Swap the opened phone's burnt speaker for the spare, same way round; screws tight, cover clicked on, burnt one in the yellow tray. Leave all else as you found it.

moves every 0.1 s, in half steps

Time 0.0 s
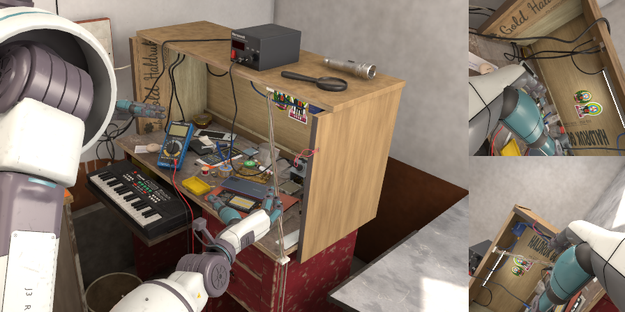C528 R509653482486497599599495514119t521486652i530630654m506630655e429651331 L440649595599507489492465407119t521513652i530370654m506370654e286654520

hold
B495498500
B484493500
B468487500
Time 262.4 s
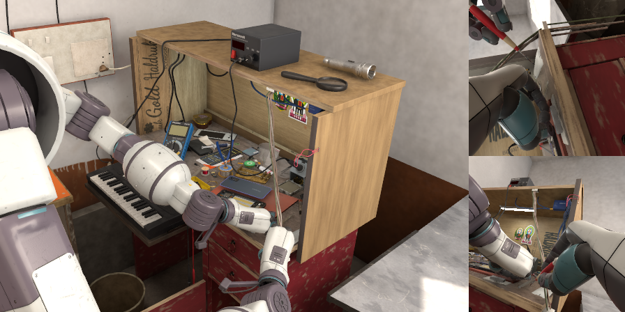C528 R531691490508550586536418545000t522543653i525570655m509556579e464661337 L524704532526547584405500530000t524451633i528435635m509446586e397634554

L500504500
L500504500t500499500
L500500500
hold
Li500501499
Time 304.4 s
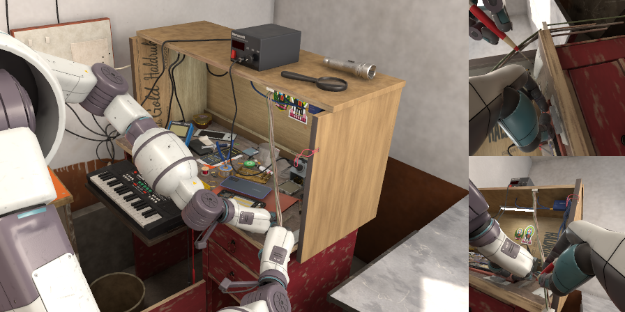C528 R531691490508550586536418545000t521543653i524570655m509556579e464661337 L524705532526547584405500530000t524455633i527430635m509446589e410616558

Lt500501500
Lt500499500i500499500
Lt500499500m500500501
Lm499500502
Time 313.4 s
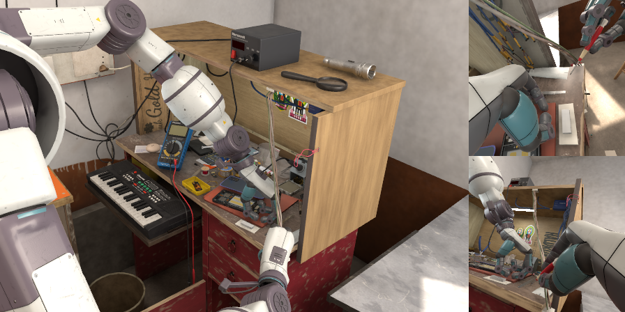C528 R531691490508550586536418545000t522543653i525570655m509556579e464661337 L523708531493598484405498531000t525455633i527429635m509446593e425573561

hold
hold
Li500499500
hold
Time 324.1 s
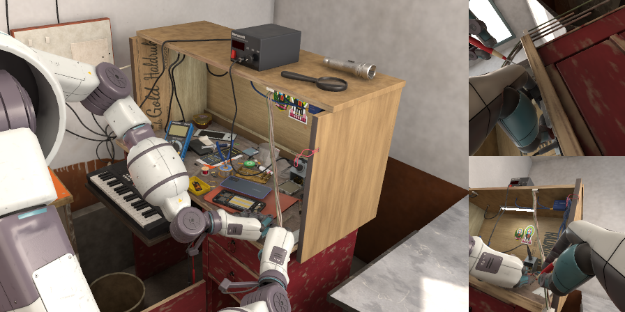C528 R531691490508550586536418545000t522543653i525570655m509556579e464661337 L524704532549518585413501549000t524456633i527427636m509446592e412615557

L500488500498498501500
L500488500493496504500m500500501
L503486501482492509500i500501499
L503482501468486513500
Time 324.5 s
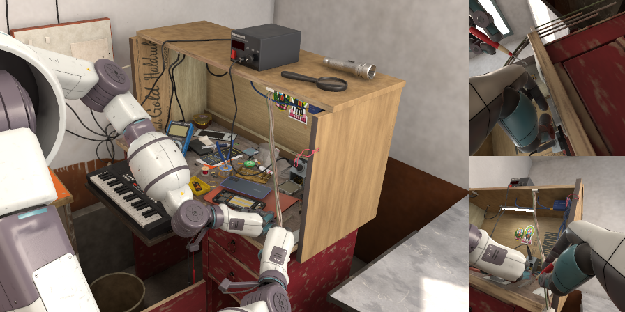C528 R531691490508550586536418545000t522543653i525570655m509556579e464661337 L524702532546524586412500547000t524456633i527427636m509446592e411613559

L506480501460480519500e498470518
L505482504458478520500e499466517
L505476518463486510500
L498468542471498492500
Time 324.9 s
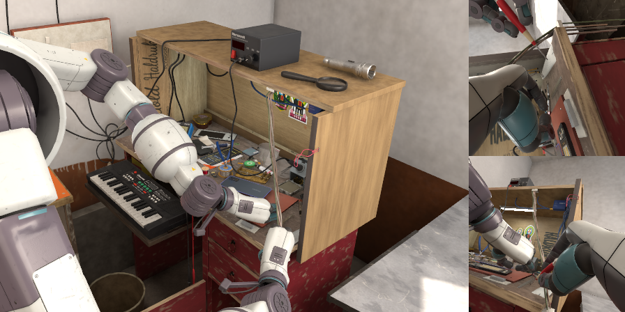C528 R531691490508550586536418545000t522543653i525570655m509556579e464661337 L525699533531551580406501535000t524456633i527428635m509446592e410607563

L500462559479506478500
L509458558479510468500e431498540
L525454546479512461500e438510529
L537454538477514458500e444522517
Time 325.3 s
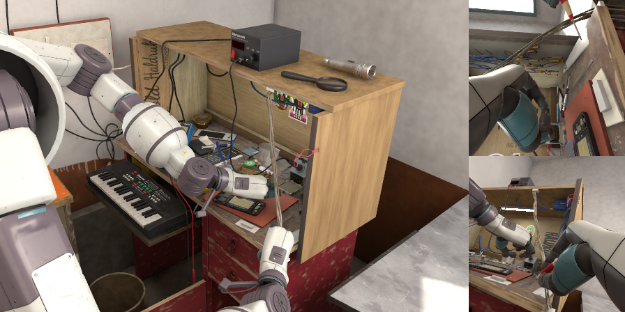C528 R531691490508550586536418545000t522543653i525570655m509556579e464661337 L529689544548555569412529538000t524456633i527428635m509446592e397606571

L547458532477514458500e456534505
L553462530478512459500e474538493
L560476526482512464500e494542483
L564486518485512469500e511542474
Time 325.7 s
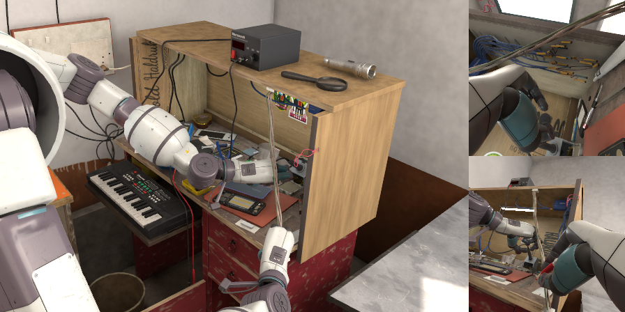C528 R531691490508550586536418545000t522543653i525570655m509556579e464661337 L541682549566550556426556537000t524456633i527428635m509446592e392613570

L566504507488508474500e531542463
L569518496491506482500
L553522490495504489500
hold
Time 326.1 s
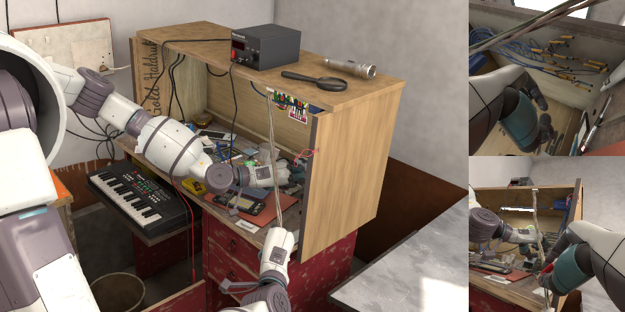C528 R531691490508550586536418545000t522543653i525570655m509556579e464661337 L553684549573546551434566536000t524456633i527428635m509446592e399620562

L505502497
L498500501
hold
L481504496498498504500t500499500i500501500
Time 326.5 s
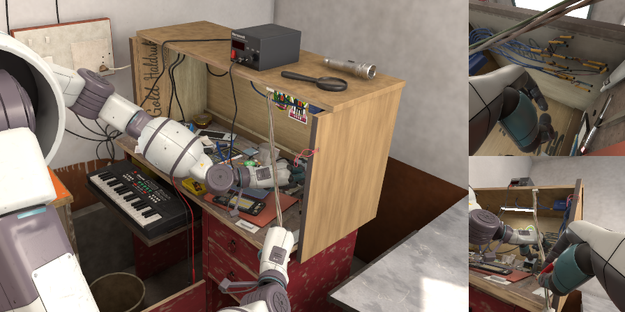C528 R531691490508550586536418545000t522543653i525570655m509556579e464661337 L553684549573546551434566536000t524456633i527428635m509446592e400621562

L450508489491496508500t501497499i501503499m500500498
L429512486483492514500t500499500i500501500m499500500e449490531
L428512485479490519500e454482532
L437512484473486525500e466474529
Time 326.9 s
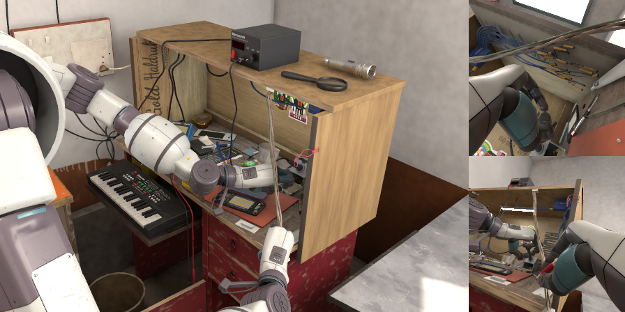C528 R531691490508550586536418545000t522543653i525570655m509556579e464661337 L539687546565559549425562524000t524455633i527429635m508446592e391619567

L442520480467484531500i500499501m500500501e479470526
L451518477464482533500e494462523
L459516474461482535500e508456519
L465516472461480535500e519454514
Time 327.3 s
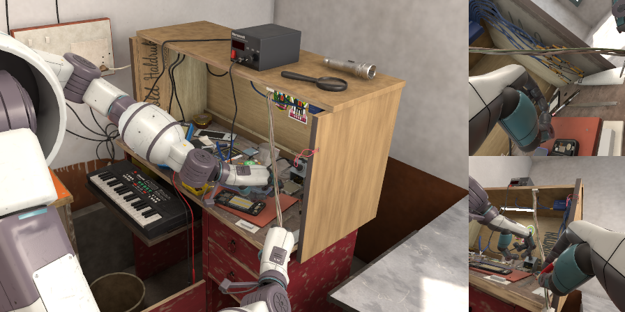C528 R531691490508550586536418545000t522543653i525570655m509556579e464661337 L528692541543582537411546500000t524455633i527428636m508446593e388613572

L469514470462480537500e525452510
L471516466462480537500e530454506
L475514469462480537500e533456503
L480514473463476531500e529472498
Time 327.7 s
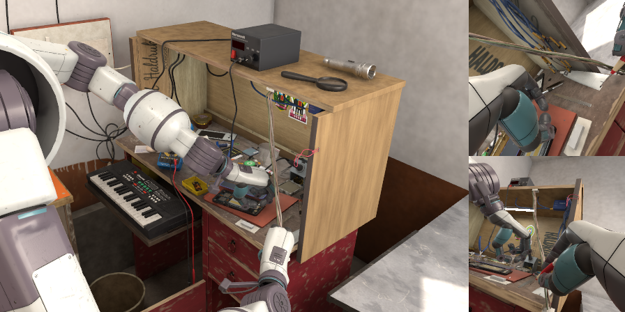C528 R531691490508550586536418545000t522543653i525570655m509556579e464661337 L522696535520596520405524481000t524455633i527428636m508446593e393604573

L485514481469470522500e523492492
L492514491474460512500e517514486
L498510497483452504500e514530481
L499506498487448499500e515538479
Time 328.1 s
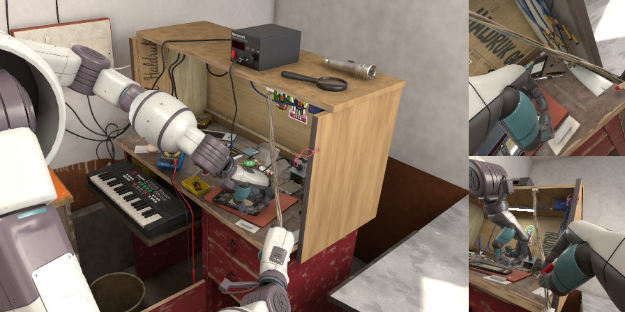C528 R531691490508550586536418545000t522543653i525570655m509556579e464661337 L519699531508600504414509449000t524455633i527428636m508446593e396606571

L499508498489448498500
L501510502491446497500
L501510502491446497500e521538470
L500510500491446497500e523534469
